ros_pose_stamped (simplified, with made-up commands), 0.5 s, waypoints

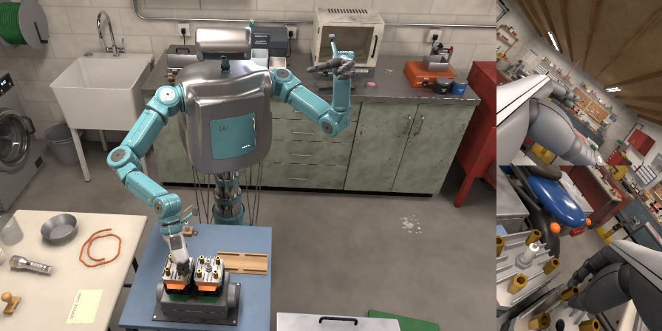R 607 -343 988, 0 0 -100, 100 -8 0, 0, tips 9 36 125, 22 56 126, 6 45 69. L 512 152 1552, 27 -96 5, -92 -28 -27, 96, tips 15 12 123, 21 -106 124, 4 -106 125. Base. Camera 1383 -418 2015, -73 28 -62, 36 93 0
right_pose: {position: {x: 0.6066, y: -0.3427, z: 0.9877}, orientation: {x: -0.734, y: -0.679, z: 0.001, w: 0.001}}
right_gripper: {position: 0.0000}
right_thumb: {thumb_x: 0.0090, thumb_y: 0.0360, thumb_z: 0.1246}
right_index: {index_x: 0.0220, index_y: 0.0558, index_z: 0.1256}
right_middle: {middle_x: 0.0064, middle_y: 0.0448, middle_z: 0.0694}
left_pose: {position: {x: 0.5116, y: 0.1515, z: 1.5521}, orientation: {x: 0.488, y: -0.485, z: 0.632, w: 0.356}}
left_gripper: {position: 0.0960}
left_thumb: {thumb_x: 0.0151, thumb_y: 0.0119, thumb_z: 0.1231}
left_index: {index_x: 0.0212, index_y: -0.1056, index_z: 0.1243}
left_middle: {middle_x: 0.0041, middle_y: -0.1061, middle_z: 0.1253}
base: {forward: 0.0000, left: 0.0000, turn_left: 0.000}

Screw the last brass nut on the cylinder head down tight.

right_pose: {position: {x: 0.6064, y: -0.3429, z: 0.9876}, orientation: {x: -0.736, y: -0.677, z: -0.002, w: -0.002}}
right_gripper: {position: 0.0005}
right_thumb: {thumb_x: 0.0181, thumb_y: 0.0406, thumb_z: 0.1225}
right_index: {index_x: 0.0165, index_y: 0.0524, index_z: 0.1235}
right_middle: {middle_x: 0.0064, middle_y: 0.0447, middle_z: 0.0685}
left_pose: {position: {x: 0.5109, y: 0.1519, z: 1.5518}, orientation: {x: 0.488, y: -0.485, z: 0.633, w: 0.356}}
base: {forward: -0.0003, left: 0.0004, turn_left: 0.000}
